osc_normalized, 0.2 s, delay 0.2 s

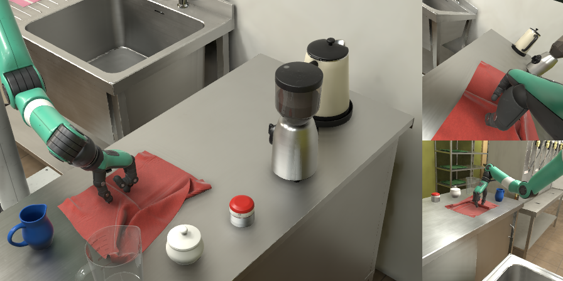R 691 -70 921, 0 -3 -100, 10 99 -3, 21, tips 21 29 153, 22 86 154, 9 54 92. Camera 1729 -768 2027, -55 56 -61, 73 68 -4

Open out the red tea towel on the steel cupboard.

[-0.008, 0.024, 0.002, 0.012, -0.002, 0.017, 0.59, 0.000, -0.020, 0.002, -0.002, 0.024, 0.002, 0.000, 0.000, 0.000]
